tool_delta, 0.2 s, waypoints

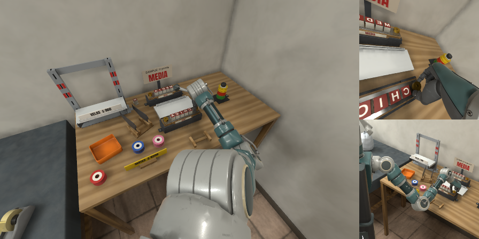R 92 567 623, -2 100 0, 34 1 94, 12, tips 14 28 124, 16 65 125, 7 45 63, -10 43 56, -22 42 51. Base. Head -72 47. Camera 1445, 0 73 68, 100 0 0

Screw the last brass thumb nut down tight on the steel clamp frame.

R500500501500500454501t500499500i500502500m500500501r501499501l501499501 E504501
